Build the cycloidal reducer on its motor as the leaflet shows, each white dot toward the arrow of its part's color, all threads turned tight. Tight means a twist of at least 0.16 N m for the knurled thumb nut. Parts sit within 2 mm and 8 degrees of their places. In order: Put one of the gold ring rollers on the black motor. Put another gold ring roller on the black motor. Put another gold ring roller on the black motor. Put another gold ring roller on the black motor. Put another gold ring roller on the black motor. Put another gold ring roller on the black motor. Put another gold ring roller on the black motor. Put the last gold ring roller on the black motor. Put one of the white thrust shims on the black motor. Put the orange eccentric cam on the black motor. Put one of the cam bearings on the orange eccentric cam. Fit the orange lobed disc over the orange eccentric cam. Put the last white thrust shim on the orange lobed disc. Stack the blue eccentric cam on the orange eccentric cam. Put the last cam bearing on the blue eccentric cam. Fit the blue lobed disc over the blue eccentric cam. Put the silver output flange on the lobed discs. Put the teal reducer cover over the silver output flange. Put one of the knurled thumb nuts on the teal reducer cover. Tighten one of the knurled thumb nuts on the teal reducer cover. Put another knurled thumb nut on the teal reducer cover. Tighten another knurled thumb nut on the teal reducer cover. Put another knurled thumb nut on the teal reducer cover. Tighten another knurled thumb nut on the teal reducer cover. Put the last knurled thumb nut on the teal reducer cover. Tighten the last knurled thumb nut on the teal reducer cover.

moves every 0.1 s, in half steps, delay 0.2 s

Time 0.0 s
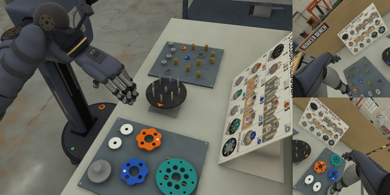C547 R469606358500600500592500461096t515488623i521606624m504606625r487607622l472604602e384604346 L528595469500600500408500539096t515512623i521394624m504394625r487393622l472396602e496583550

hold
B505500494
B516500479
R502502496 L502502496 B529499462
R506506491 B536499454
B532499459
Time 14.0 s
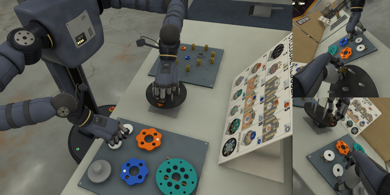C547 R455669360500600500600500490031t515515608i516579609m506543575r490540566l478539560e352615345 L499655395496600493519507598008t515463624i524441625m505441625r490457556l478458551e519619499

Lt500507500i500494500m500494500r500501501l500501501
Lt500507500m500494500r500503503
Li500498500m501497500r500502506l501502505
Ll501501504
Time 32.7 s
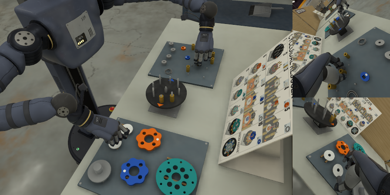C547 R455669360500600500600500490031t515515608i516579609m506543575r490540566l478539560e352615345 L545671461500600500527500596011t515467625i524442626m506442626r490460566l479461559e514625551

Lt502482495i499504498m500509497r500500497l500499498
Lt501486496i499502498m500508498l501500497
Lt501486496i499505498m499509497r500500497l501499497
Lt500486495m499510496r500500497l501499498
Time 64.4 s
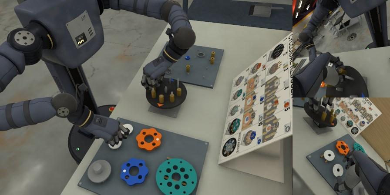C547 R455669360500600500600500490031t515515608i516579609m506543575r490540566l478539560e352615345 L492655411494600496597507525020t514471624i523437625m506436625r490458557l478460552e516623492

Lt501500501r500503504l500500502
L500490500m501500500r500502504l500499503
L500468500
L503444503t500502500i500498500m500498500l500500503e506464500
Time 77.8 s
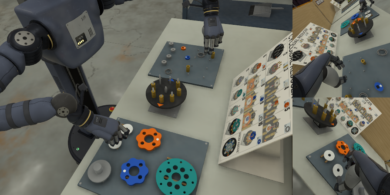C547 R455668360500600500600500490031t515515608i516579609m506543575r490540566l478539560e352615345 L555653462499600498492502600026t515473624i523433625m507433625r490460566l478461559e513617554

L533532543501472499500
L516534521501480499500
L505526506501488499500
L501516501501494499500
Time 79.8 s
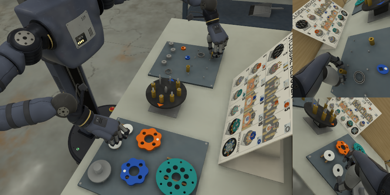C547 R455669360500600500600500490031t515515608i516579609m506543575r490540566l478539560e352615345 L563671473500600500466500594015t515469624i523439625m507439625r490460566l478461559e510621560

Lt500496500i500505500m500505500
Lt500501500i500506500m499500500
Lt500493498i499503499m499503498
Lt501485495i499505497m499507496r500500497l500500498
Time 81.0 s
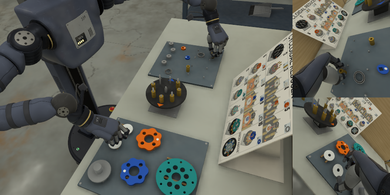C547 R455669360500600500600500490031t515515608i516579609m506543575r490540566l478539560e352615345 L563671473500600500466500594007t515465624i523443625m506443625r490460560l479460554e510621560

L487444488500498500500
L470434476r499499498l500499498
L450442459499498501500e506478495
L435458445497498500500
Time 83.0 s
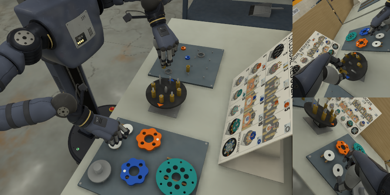C547 R455669360500600500600500490031t515515608i516579609m506543575r490540566l478539560e352615345 L501638420501600495460505591006t515464624i524444625m506443625r490457556l478458551e522608518

L497520500
L499510501
Lt501487496i498507497
hold
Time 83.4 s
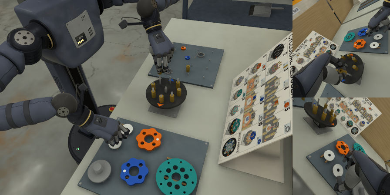C547 R455668361500600500600500490031t515515608i516579609m506543575r490540566l478539560e352615345 L499641418500600494459506591006t515464624i524444625m506443625r490457556l478458551e522611516

L500500500
hold
hold
hold
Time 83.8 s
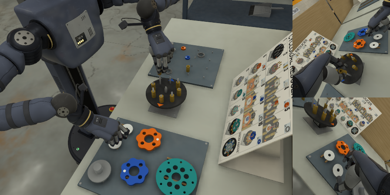C547 R455669360500600500600500490031t515515608i516579609m506543575r490540566l478539560e352615345 L499642418500600494459506591007t515465624i523444625m506443625r490457556l478458551e522611516

L500500500501500499500
L499500499507500493500
L496500498512500489500
L497504497
L499510499503500497500
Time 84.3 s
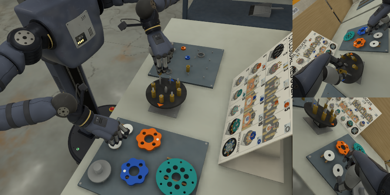C547 R455669361500600500600500490031t515515608i516579609m506543575r490540566l478539560e352615345 L499642418504600498459503591007t515465624i523444625m506443625r490457556l478458551e522609513

L501512501
L500512503
L499510501
L500510500
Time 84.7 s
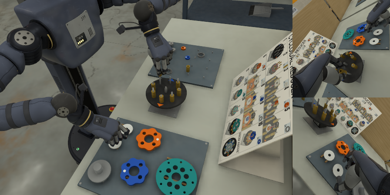C547 R455669361500600500600500490031t515515608i516579609m506543575r490540566l478539560e352615345 L499645418506600500459502591007t515465624i523444625m506443625r490457556l478458551e522610512

L500512500
L500512500
L499512501
L499512501
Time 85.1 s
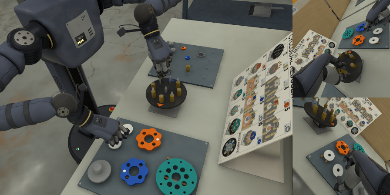C547 R455669360500600500600500490031t515515608i516579609m506543575r490540566l478539560e352615345 L499647418506600500459503591007t515465624i523444625m506443625r490457556l478458551e522611512

L500510500
L500510500
L500512500e501498504
L500512500e501502504
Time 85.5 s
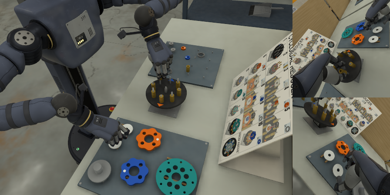C547 R455669360500600500600500490031t515515608i516579609m506543575r490540566l478539560e352615345 L499649418506600500459502591007t515465624i523444625m506443625r490457556l478458551e522613513

L500510500e499506499
L499510501e499508499
L499510501e499506499
L499512501e501504504
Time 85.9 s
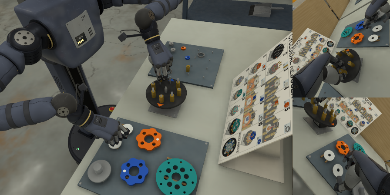C547 R455668360500600500600500490031t515515608i516579609m506543575r490540566l478539560e352615345 L499651418506600500459502591007t515465624i523444625m506443625r490457556l478458551e522613513

L500512500
L500512500
L499510501
L499506501
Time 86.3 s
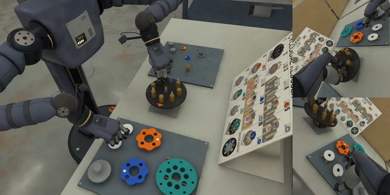C547 R455669360500600500600500490031t515515608i516579609m506543575r490540566l478539560e352615345 L499654418506600500459502591007t515465624i523444625m506443625r490457556l478458551e522615513

L500502500
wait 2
Lt500493498i499503499m500504499
Lt500499500i500501500m500501500
Lt500501500i500499500m500499500
Lt500503500i500497500m500497500
Lt500504500i500496500m500496500
Lt500506500i500493500m500493500r500501502l500501501
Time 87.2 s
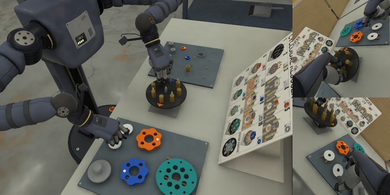C547 R455669360500600500600500490031t515515608i516579609m506543575r490540566l478539560e352615345 L499655418506600500459503591010t515466625i524442625m506442626r490457556l478458551e522615513

Lt500504500m500494499r500503503l501503503
Lm500497500r500501505l501502505
Lm500499500r500501503l500501503
Lr500500502l500500502
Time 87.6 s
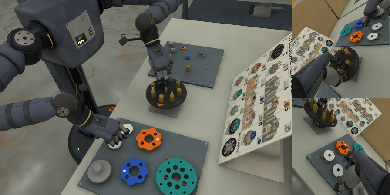C547 R455669360500600500600500490031t515515608i516579609m506543575r490540566l478539560e352615345 L499655418506600500459502591022t515472625i524435625m506435625r490459558l478461553e522615513

L500486500r500500502l500500502
L500462500r500500502
L501442501500504500500t500502500i500498500m500498500r500500502l501500502
L501430504500512500500r500500502
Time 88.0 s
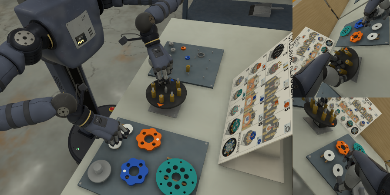C547 R455669360500600500600500490031t515515608i516579609m506543575r490540566l478539560e352615345 L499653418506600500459503591023t515472624i524435625m506434626r490459562l478461557e522613513

L512436513500522500500r500500502l500500502
L525458526503532500500r500500502l500500502
L536482538503536500500
L541496543501538501500r500501501
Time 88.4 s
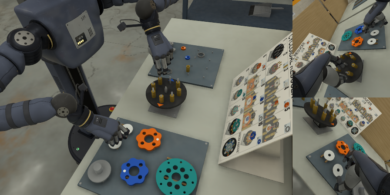C547 R455669360500600500600500490031t515515608i516579609m506543575r490540566l478539560e352615345 L500640420506600499470502595027t515474624i524433625m506432626r490459564l479461559e522608518

L543508545501538501500
L540512545501538501500
L539516543501538501500
L540520542501538501500
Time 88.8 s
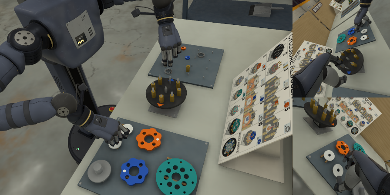C547 R455669361500600500600500490031t515515608i516579609m506543575r490540566l478539560e352615345 L509639429505600499498501600027t515474624i524433625m506432626r490460566l479461560e521611531

L539528541501538501500
L537530539501538501500e493514528
L536534538501538501500
L536534538501538501500
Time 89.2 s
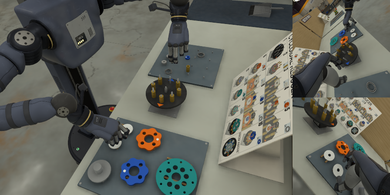C547 R455669360500600500600500490031t515515608i516579609m506543575r490540566l478539560e352615345 L518645439503600499529500596027t515474624i524433625m506432626r490460566l479461560e519615538

L536534538503538500500
L536534538503538500500
L533536535501538501500
L529540533501538501500
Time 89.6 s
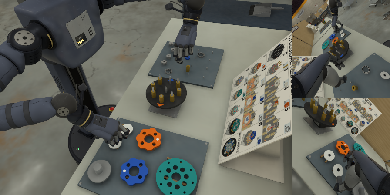C547 R455669360500600500600500490031t515515608i516579609m506543575r490540566l478539560e352615345 L525652446502600499552500586027t515474624i524433625m506432626r490460566l479461560e519619540

L523540525501536501500
L513538515503530503500
L507528505501522501500
L501516501
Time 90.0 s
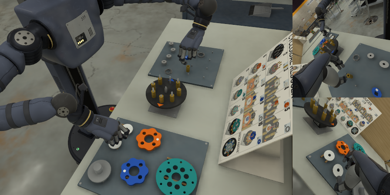C547 R455669361500600500600500490031t515515608i516579609m506543575r490540566l478539560e352615345 L531661452500600499574501567027t515474624i524433625m506432626r490460566l479461560e519623536

L500506500
hold
hold
hold
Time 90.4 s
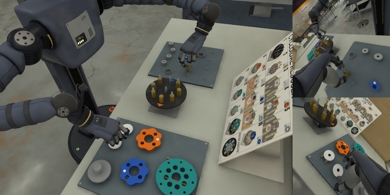C547 R455668361500600500600500490031t515515608i516579609m506543575r490540566l478539560e352615345 L531663452500600500577500564027t515474624i524433625m506432626r490460566l479461560e519624535

L500516497
L500532497
L501536499
L500528500
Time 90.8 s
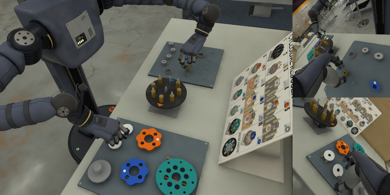C547 R455669360500600500600500490031t515515608i516579609m506543575r490540566l478539560e352615345 L531666452500600500577500564027t515474624i524433625m506432626r490460566l479461560e519625535

L500514500
hold
hold
Lt500495500i500504500m500505500
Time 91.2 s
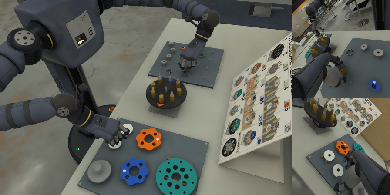C547 R455669360500600500600500490031t515515608i516579609m506543575r490540566l478539560e352615345 L531670452500600500577500564027t515474624i524433625m506432626r490460566l479461560e518627535

Li500505500m500506500
Lt500495500i500505500m500506500
Lt500495500i500505500m500506500
Lt500496500i500505500m500506500
Lt500495500i500506500m500506500
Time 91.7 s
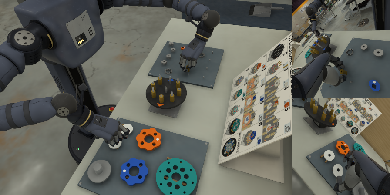C547 R455669360500600500600500490031t515515608i516579609m506543575r490540566l478539560e352615345 L531670452500600500577500564016t515469624i524438626m506439626r490460566l479461560e518627535

Lt500500499i500506500m500502500
Lt500498499i500502499m500502498
Lt501490497i499503498m499505497r500500499l500500499
Lt502482494i499505497m499508496r500500497l501500497
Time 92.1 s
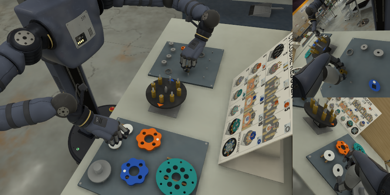C547 R455669360500600500600500490031t515515608i516579609m506543575r490540566l478539560e352615345 L531670452500600500577500564010t515468625i524443626m507443626r490460566l479461560e518627535

Lt502484495m500507497
Lt501486496i499507498m500507497r500500497l501499497
Li498507498r500500497l501500497
Ll500500498
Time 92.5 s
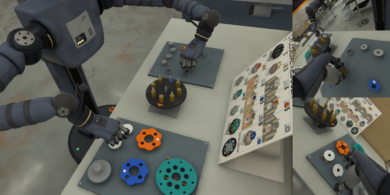C547 R455669360500600500600500490031t515515608i516579609m506543575r490540566l478539560e352615345 L531670452500600500577500564007t516464624i524443625m506444625r490460563l479461557e518627535

Lr500500497l500500498
L500496500
L500478500500498500500r500499497l500499498e504484502
L497456497500494500500
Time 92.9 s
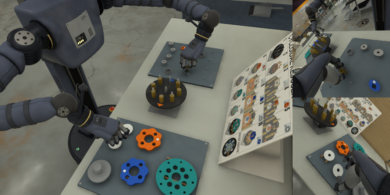C547 R455669360500600500600500490031t515515608i516579609m506543575r490540566l478539560e352615345 L531670452500600500577500564007t516465624i524443625m506444625r490460560l479461554e518627535

L488436484500484500500
L478424469499476501500r499499499l500499498
L466422450497470503500
L458428435496466501500
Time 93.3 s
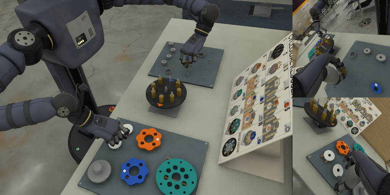C547 R455668361500600500600500490031t515515608i516579609m506543575r490540566l478539560e352615345 L530660450500600500572500570007t516465624i524443625m506444625r490459557l479460552e519622535

L452434428497466503500t500487495r500498499l500499500e509468474
L452436428497466503500t500486495i498508497
L451444423497468503500t500487495i498507497
L451460423497468503500t501485495i498508497m499508497
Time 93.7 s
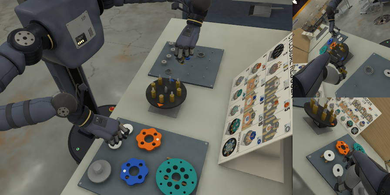C547 R455669360500600500600500490031t515515608i516579609m506543575r490540566l478539560e352615345 L519643434499600497550503587007t515464624i524443625m506443625r490457556l478458551e521615529

L456488432497470503500t501487495i499507497m500507497
L463514447497476503500t501485495i499508497m500508497
L479530470497484503500t501483494i499509497m500509496
L495534491499492501500t501482494i498509497
